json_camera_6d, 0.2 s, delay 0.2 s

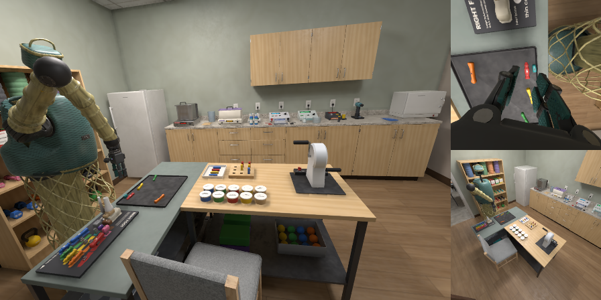R -690 157 1245, 6 94 32, -84 -12 52, 36. Base. Camera 712, -6 -94 -33
{"arm": {"position": [-0.690, 0.157, 1.245], "rotation": [-0.534, 0.306, -0.788, -0.843, -0.123, 0.523], "gripper": 0.036}, "base": [0.000, 0.000, 0.000]}

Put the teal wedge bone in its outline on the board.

{"arm": {"position": [-0.680, 0.183, 1.306], "rotation": [-0.288, 0.335, -0.897, -0.955, -0.035, 0.293], "gripper": 0.036}, "base": [0.000, 0.000, 0.000]}
